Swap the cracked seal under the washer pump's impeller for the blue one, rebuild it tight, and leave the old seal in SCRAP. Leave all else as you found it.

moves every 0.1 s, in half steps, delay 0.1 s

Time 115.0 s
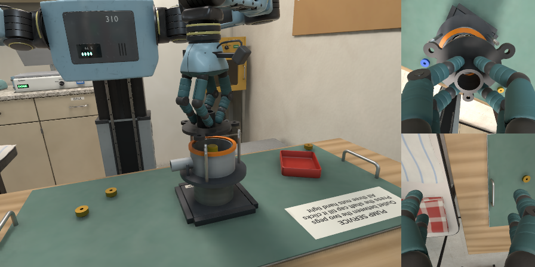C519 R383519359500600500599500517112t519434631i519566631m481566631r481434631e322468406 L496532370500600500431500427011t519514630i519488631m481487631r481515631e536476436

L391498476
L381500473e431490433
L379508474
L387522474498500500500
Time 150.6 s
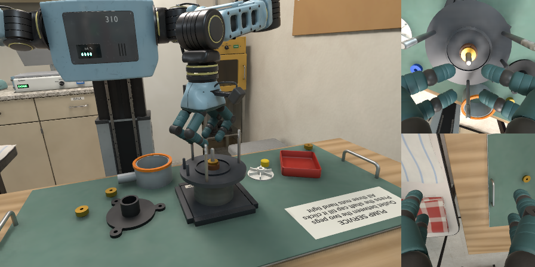C519 R382519359500600500599500517112t519434631i519566631m481566631r481434631e322469406 L498549375500600500431500427026t518521609i519479609m481479609r481521609e539481439

L500542502
L500534502
L498526502
L500518502
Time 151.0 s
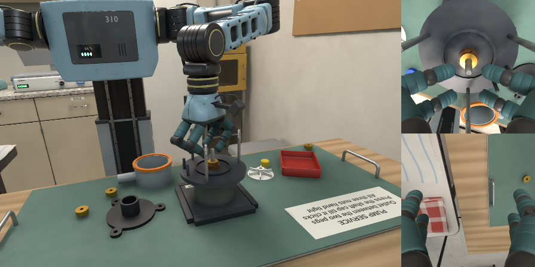C519 R383519359500600500599500517112t519434631i519566631m481566631r481434631e322469406 L498556375500600500431500427026t518521609i519479609m481479609r481521609e538484438

L500512502
L500508502
L498504502
L498502502
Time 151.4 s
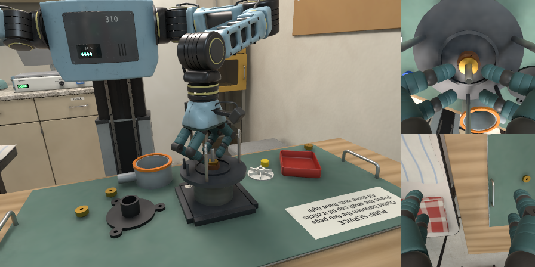C519 R382519359500600500599500517112t519434631i519566631m481566631r481434631e322469406 L498558375500600500431500427026t518521609i519479609m481479609r481521609e538484438

hold
Lt500495500i500505500m500505500r500495500
hold
Lt500495500i500505500m500505500r500495500
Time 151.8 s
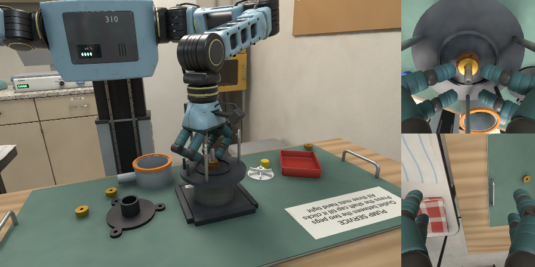C519 R382519359500600500599500517112t519434631i519566631m481566631r481434631e322469406 L498558375500600500431500427020t518518609i519482609m481482609r481518609e538485438

Lt500495500i500505500m500505500r500495500
Lt500495500i500505500m500505500r500495500
Lt500495500i500505500m500505500r500495500
Lt500501500i500499500m500505500r500495500
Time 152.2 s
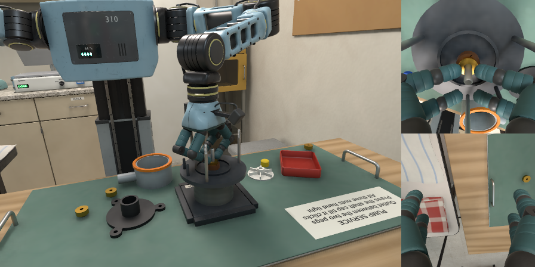C519 R382519359500600500599500517112t519434631i519566631m481566631r481434631e322469406 L498558375500600500431500427011t518513610i519486609m481487609r481513609e538484438

Li500499500m500505500r500495500
Lm500505500r500495500
Lm500505500r500495500
Lt500499500i500501500m500500499r500499500
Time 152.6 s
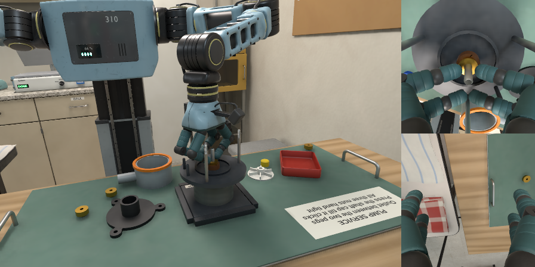C519 R382519359500600500599500517112t519434631i519566631m481566631r481434631e322469406 L498558375500600500431500427013t518515609i519486609m481493609r481507610e538484438

Lt500497499i500504499m500502498r500498498
Lt500495497i500506497m500504496r500496496
Lt500497498i500504498m500503498r500497497
L500500502t500497498i500505497m500503498r500497497
L500496502t500496498m500504498r500496498
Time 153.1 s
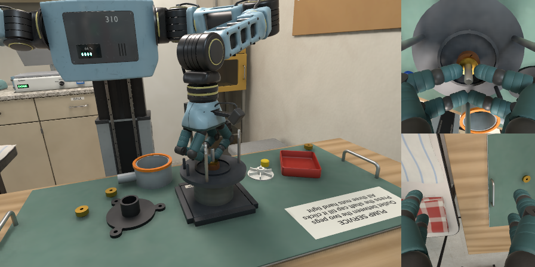C519 R382519359500600500599500517112t519434631i519566631m481566631r481434631e322469406 L498558375500600500431500427010t518514609i519487609m481494608r481506608e538484438

L500492502i500506496m500504497r500496497
L500486502i500507496m500505497r500495497
L500478502
L500464502
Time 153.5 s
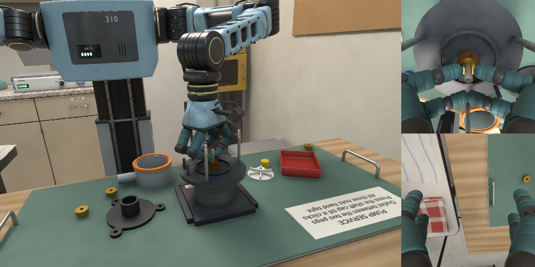C519 R383519359500600500599500517112t519434631i519566631m481566631r481434631e322469406 L498557375500600500431500427010t518513609i519487609m481494608r481506608e538484438

L500454502
L500458502
L498468502
hold
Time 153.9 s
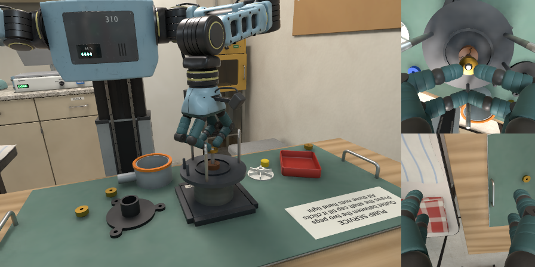C519 R382519359500600500599500517112t519434631i519566631m481566631r481434631e322469406 L498550375500600500431500427010t518513609i519487609m481494608r481506608e539482439

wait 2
L500498502
hold
L500496502
L500480502
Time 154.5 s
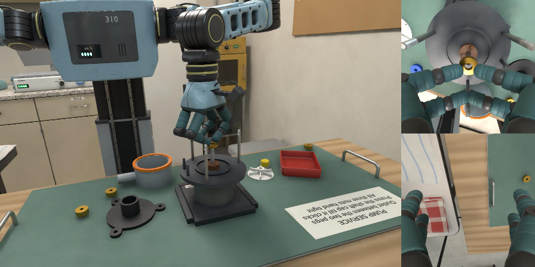C519 R383519359500600500599500517112t519434631i519566631m481566631r481434631e322469406 L498548375500600500431500427010t518513609i519487609m481494608r481506608e539481439

L499462506
L496448529e509474517
L494446555e519474536
L493462586e528486552
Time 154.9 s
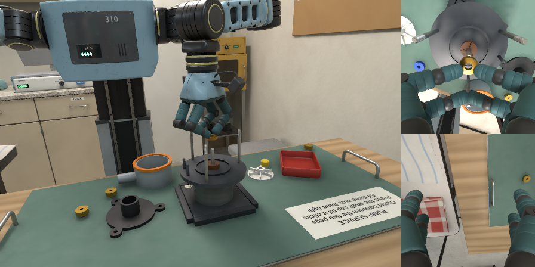C519 R382519359500600500599500517112t519434631i519566631m481566631r481434631e322469406 L497542377500600499431500427010t518513609i519487609m481494608r481506608e540478442

L490484609
L489514617502500500500
L489540613
L490570593
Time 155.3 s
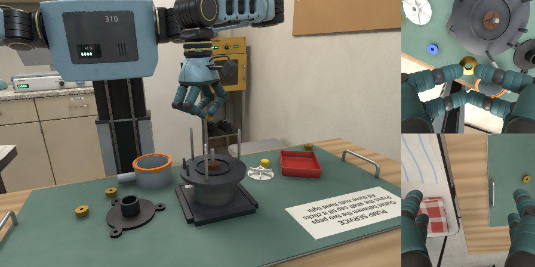C519 R382519359500600500599500517112t519434631i519566631m481566631r481434631e322469406 L496540395500600499431499428010t518513609i519487609m481494608r481506608e546479455

L491594572
L492608556
L493612550
L494606543
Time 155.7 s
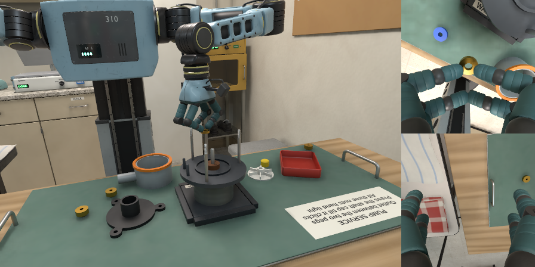C519 R383519359500600500599500517112t519434631i519566631m481566631r481434631e322469406 L494554406500600500431500427010t518513609i519487609m481494608r481506608e548484459

L496596539e497524496
L496582529
L499566518
L499548508
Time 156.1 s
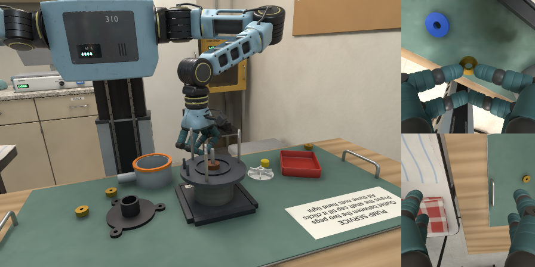C519 R383519359500600500599500517112t519434631i519566631m481566631r481434631e322469406 L494573413500600500431500428010t518513609i519487609m481494608r481506608e547489458

L501534504
L498518502
Li500505497m500503498r500496498
Lt500499499i500502499m500501499r500499499
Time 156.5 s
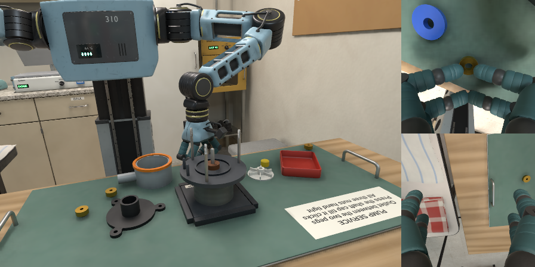C519 R383519359500600500599500517112t519434631i519566631m481566631r481434631e322469406 L494579414500600500431500427010t518513609i519487609m481494608r481506608e547491457

Lt500501500i500499500m500499500r500501500
Lt500504500i500497500m500497500r500503500
Lt500506500i500494500m500495500r500505500
Lt500507500i500492500m500487500r500513500
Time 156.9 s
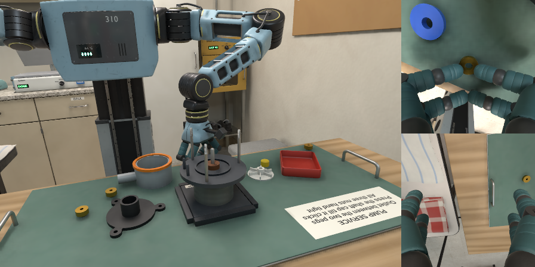C519 R383519359500600500599500517112t519434631i519566631m481566631r481434631e322469406 L494579414500600500431500427013t518516609i519486609m481492608r481508608e547491457

Lm500488501r500512500
Lr500510500
hold
Lm500498500
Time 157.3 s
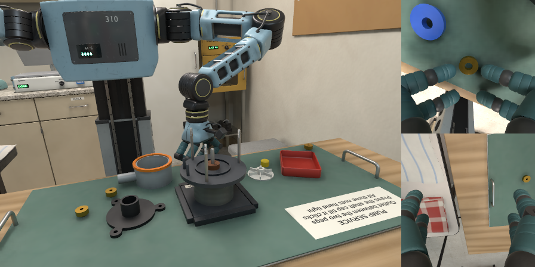C519 R383519359500600500599500517112t519434631i519566631m481566631r481434631e322469406 L494579414500600500431500427026t518521609i519479609m481480609r481520609e547491457

hold
hold
L500482500t500502500i500498500m500497500r500502500
L501460496
L502432488i500498500
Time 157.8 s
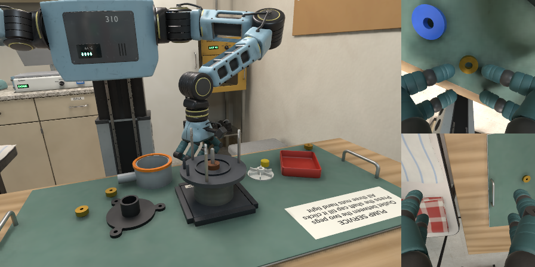C519 R383519359500600500599500517112t519434631i519566631m481566631r481434631e322469406 L494577413500600500431500427029t518523609i519477609m481477609r481523609e547490458

L501412478
L501398469
L503388463
Re502502498 L504384461e497462490
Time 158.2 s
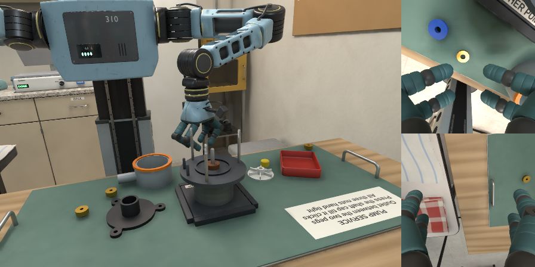C519 R383519359500600500599500517112t519434631i519566631m481566631r481434631e322469406 L494560408500600500431500427031t518523609i519476609m481476609r481523609e548486459

L503386455
L505400439
L506422420
L509452400
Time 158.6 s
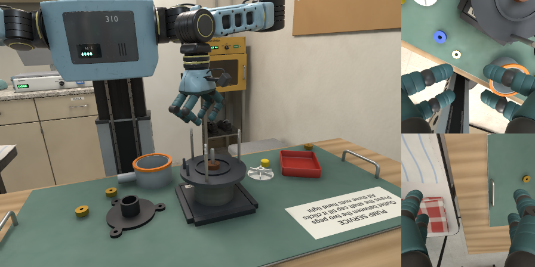C519 R383519359500600500599500517112t519434631i519566631m481566631r481434631e322469406 L495542398500600500431500427031t518523609i519476609m481476609r481523609e546480455

L511478387
L510506391
L508526406e464498437
L505546441e473510454
